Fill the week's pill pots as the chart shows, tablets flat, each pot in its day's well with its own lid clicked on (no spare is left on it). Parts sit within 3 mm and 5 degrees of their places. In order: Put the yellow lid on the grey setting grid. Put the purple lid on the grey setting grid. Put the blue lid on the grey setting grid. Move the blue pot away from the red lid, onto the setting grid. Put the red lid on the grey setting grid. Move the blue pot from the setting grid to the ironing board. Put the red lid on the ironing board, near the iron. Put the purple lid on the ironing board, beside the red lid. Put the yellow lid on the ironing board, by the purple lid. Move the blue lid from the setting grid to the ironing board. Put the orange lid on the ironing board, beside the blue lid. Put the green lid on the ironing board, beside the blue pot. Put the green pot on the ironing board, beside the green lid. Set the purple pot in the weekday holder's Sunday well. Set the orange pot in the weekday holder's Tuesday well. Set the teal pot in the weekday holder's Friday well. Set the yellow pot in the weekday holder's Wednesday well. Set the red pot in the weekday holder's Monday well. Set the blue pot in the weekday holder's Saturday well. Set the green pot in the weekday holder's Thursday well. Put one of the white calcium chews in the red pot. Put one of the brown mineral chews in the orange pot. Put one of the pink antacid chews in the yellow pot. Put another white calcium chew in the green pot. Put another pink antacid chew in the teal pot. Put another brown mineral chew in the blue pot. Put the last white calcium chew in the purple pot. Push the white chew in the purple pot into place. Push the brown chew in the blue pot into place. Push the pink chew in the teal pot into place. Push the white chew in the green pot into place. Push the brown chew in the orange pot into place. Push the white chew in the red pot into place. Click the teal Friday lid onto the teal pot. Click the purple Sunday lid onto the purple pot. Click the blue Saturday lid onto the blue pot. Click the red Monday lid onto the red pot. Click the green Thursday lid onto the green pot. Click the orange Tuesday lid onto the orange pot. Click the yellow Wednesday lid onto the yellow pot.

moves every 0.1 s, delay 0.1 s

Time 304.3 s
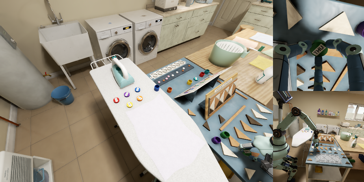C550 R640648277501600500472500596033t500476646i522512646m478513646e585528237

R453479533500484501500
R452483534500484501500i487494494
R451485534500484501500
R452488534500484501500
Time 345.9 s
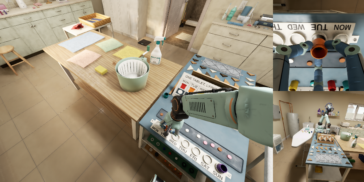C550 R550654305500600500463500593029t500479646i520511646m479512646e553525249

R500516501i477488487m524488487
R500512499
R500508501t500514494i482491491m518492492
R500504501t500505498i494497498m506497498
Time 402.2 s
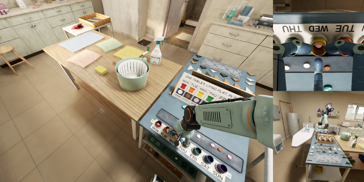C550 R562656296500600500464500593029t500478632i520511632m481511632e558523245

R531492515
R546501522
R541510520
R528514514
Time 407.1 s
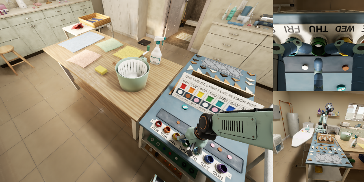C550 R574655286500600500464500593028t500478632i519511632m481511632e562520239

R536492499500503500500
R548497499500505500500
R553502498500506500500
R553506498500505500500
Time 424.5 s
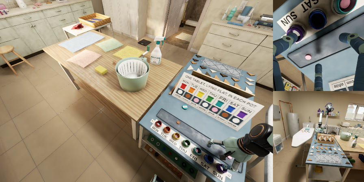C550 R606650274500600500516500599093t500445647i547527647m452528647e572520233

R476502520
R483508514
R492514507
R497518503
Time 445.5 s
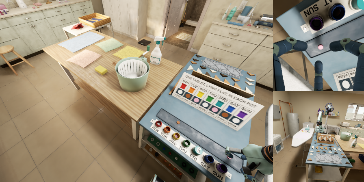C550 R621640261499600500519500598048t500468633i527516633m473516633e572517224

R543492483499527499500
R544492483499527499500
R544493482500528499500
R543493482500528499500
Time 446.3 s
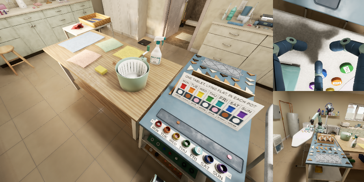C550 R659634245500600500585500552048t500468633i527516633m473516633e590525222

R545496480500527500500
R545497479499525499500
R545498478499524499500
R546500475500522499500
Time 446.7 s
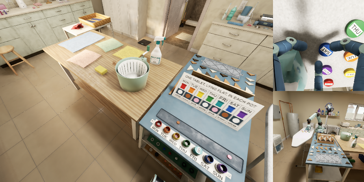C550 R679632236499600500599501515048t500468633i527516633m473516633e603533220

R546501473500518499500
R537503475500510499500
R525505479500504499500
R512503488
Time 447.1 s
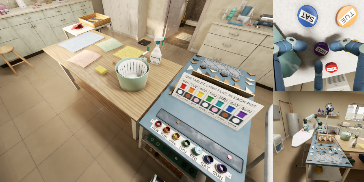C550 R695633225499600501600501497048t500468633i527516633m473516633e614543215

hold
hold
hold
hold
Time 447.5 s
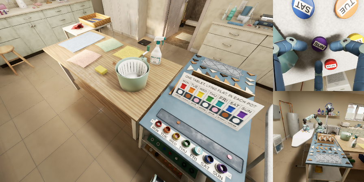C550 R696633224500600500600500497048t500468633i527516633m473516633e615544215

hold
R501507501
R501514502
R501516502
R500513501t500506500i496497500m504497500
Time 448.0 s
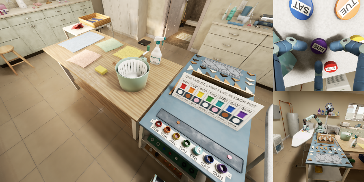C550 R697637225500600500600500497048t500468633i527516633m473516633e616546215

R500510500t500502500i498498499m502499499
R500507500t500507497i490494495m510494495
Rt500507500i495497500m505497500
hold
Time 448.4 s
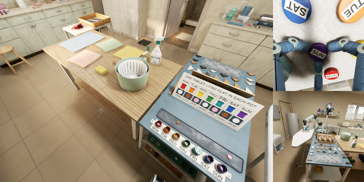C550 R697641225500600500600500497035t500473632i522513631m478512631e617547215

Rt500505498i495497498m505497498
Rt500511493i485491489m515491489
Rt500517488i478487481m522487481
Ri479487483m522487483
R500499500t500516490
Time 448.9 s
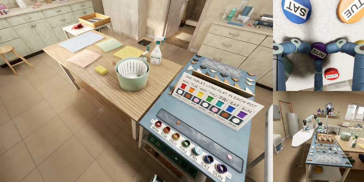C550 R697641225500600500600500497033t500476632i521513631m479512631e617547215

R499492501
R496484503
R485480510
R473481517
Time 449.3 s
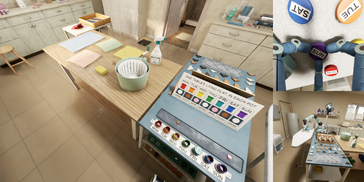C550 R694635227500600501600500497033t500476632i521512631m479512631e613542216

R459486523
R450493524500498501500
R447499523500492501500
R450503521500485501500
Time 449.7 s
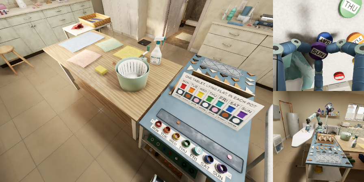C550 R673632237501600500600499502033t500476632i521512631m479512631e598529220

R454505520500478501500
R459505517500473501500
R463506515500470501500
R465506514500469501500i478488484m521488484
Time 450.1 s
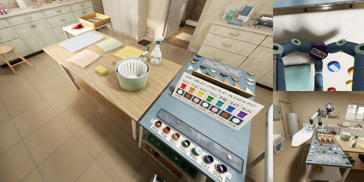C550 R654634245500600500591500541033t500476632i521512631m479512631e587523222

R466507513500468500500
R467507512500467500500
R469507512500467501500
R470508512500467501500
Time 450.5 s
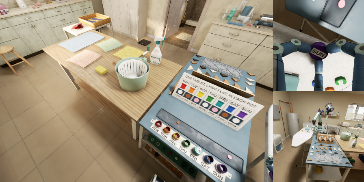C550 R640638250501600500560500580033t500476632i521513631m479513631e579519223

R470509511501467501500
R470509511501467501500
R471509510500467501500
R470510510500467500500
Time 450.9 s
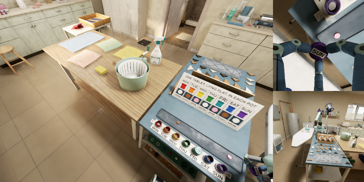C550 R626642255500600500512500599033t500476632i521513631m479513631e575517224

R470512511500468500500
R470513510500469501500
R474514508500478501500
R480514505501488500500
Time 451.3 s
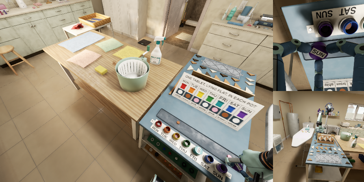C550 R614648260500600499469501595033t500476632i521513631m479513631e572517226

R489509503501495500500
hold
R500500500
hold
R500501499
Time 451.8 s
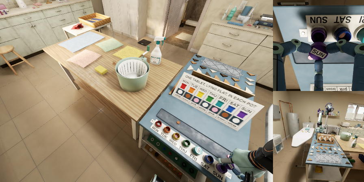C550 R611650260500600500464500593033t500476632i521513631m479513631e572517227

R497507495
R494513492
R495514493
R498513496
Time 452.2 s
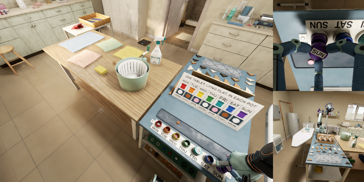C550 R609655258500600500465500594033t500476632i521513631m479513631e574519228

R499510498
R499508500
R500507500
R500508500
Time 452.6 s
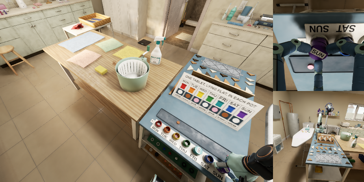C550 R609657258500600501464499593033t500475632i521512630m479512631e575520230

R500509500
R500510500t500517489i479488486
hold
hold
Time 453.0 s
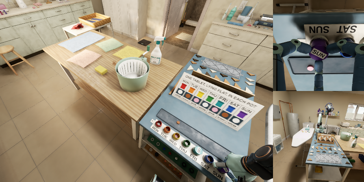C550 R609658258500600500464500593033t500476630i521513631m479513631e576520231

R500503500t500508496i488492493m512493493
R500500500t500499500i499500500m501500500
R500500500t500498500i501501500m498501500
Rt500495501i503502500m496502500
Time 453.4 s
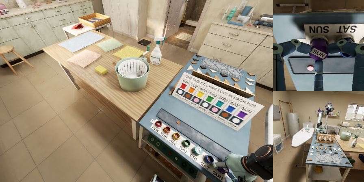C550 R609658258500600500465500593035t500475630i522514631m478514631e576520230

Rt500493502i506503502m494503502
Rt500493503i507503504m493503503
Ri505502502m496502502
Ri502500501
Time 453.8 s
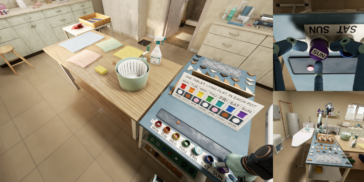C550 R609658258500600500464500593050t500467634i529517634m472517634e576520230

Rt500500501
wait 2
R500492500
R502483500500501500500t500501498i499499498m501499499
R508474498500505500500t500502499i497498499m503498499
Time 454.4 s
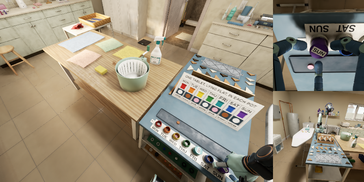C550 R609655258500600500465500594049t500467634i529516634m472517634e574519228

R515468496500511500500t500501499i499500499m500499499
R525470493500519500500
R535473490499525501500
R540478489499528501500
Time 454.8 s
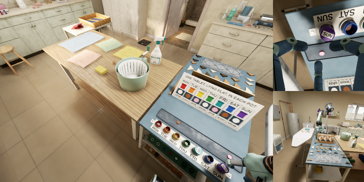C550 R619641255500600500491500600047t500469633i527516633m472516633e571515222

R542483489499530500500
R541487489499530499500
R541489489500531499500
R542490488500531500500
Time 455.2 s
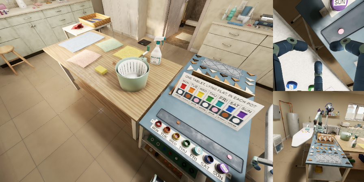C550 R638635250500600500537500593048t500469633i528516633m472516633e577517222

R542492488499530500500
R542494489499530499500
R543496489500531499500
R543497488500532499500
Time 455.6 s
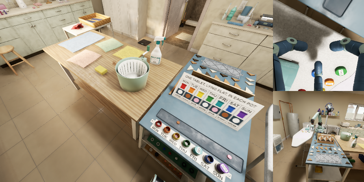C550 R656632244499600500575500566048t500469633i528516633m472516633e588523222

R542498488500531499500
R541500489500530499500
R539503490499528499500
R531506491499523500500
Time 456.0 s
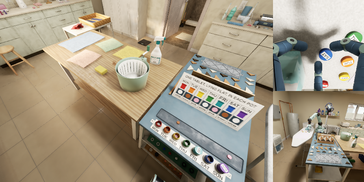C550 R675632239500600500597500525048t500469633i528516633m472516633e600531221

R521508494500516500500
R510505497500508499500
R503502499
hold
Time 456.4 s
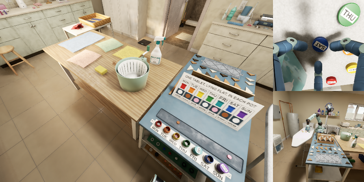C550 R681634238500600500599500510048t500469633i528516633m472516633e604535221

hold
R501506502
R501513503
R501515502
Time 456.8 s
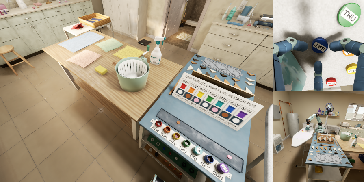C550 R681637238500600500599500510048t500469633i528516633m472516633e605536221

R500514501t500504500i495497500m505497500
R500510500t500500501i498499499m503499499
R501506500t500506497i490494495m510495495
Rt500507499i496497500m504498500
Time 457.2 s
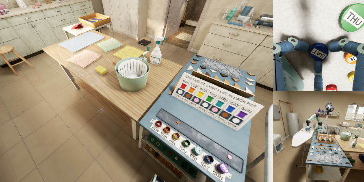C550 R681641238500600500599500510039t500471633i523514631m477513631e607538222

R500501500m503499502
Rt500504499i496497499m504498499
Rt500510494i486492491m514492491
Rt500517489i478487482m521487482
Rm521487483
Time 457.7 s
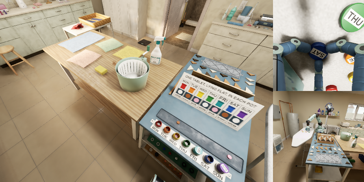C550 R681641238500600500599500510033t500475632i521513631m479513631e607538222

R500499500
R498492500500499500500
R495484502500497500500
R483484507500489500500
R470488512500481500500
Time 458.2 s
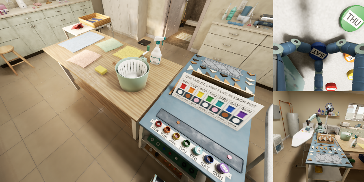C550 R679637239500600500599500515033t500475632i521513631m479513631e603534222

R461492515500475500500
R456495517500472501500
R453498518500470501500
R454500518500471501500
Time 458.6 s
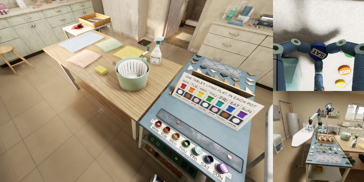C550 R661634246500600500586500552033t500475632i521513631m479513631e590525223

R455502517500471501500
R455503517501471501500
R454504518501471501500
R454505518500470501500
